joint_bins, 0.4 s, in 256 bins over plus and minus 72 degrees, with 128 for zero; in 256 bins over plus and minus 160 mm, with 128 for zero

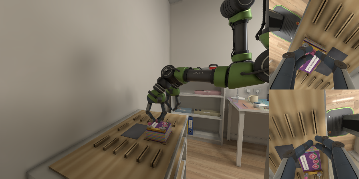R joints -28 -14 107 -23 -60 -143, 409 -87 132, 0 0 -100, -100 5 0, 4, tips 0 -11 145, 12 10 147, -12 10 146. L joints -19 -10 104 -29 -65 -130, 442 146 131, 0 0 -100, 91 42 0, 5, tips 0 12 144, 12 -12 146, -12 -10 145. Torso joints 806. Base. Camera 242 731 357, 48 -87 -11, -88 -48 -3

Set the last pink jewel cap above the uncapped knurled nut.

128 128 128 128 128 128 8 128 128 128 128 128 128 128 128 128 123 127 129 126 125 133 0 128 128 128 128 128 128 128 128 128 128 128 128 128
